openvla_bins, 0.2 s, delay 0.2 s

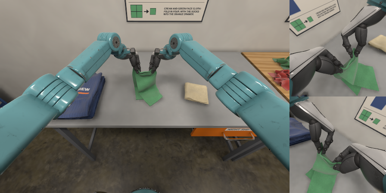R 39 -138 661, -29 73 62, -28 -69 67, 0, tips 12 42 124, 22 52 126, 5 60 122. L -37 -139 660, 28 73 62, -28 68 -67, 0, tips 14 -42 125, 22 -52 126, 4 -61 122. Base. Head 0 49. Camera 1397, 0 -66 -75

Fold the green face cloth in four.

128 125 109 130 127 128 0 128 128 128 128 128 128 128 128 128 128 125 108 130 129 128 0 128 128 128 128 128 128 128 128 128 128 128 128 128 128
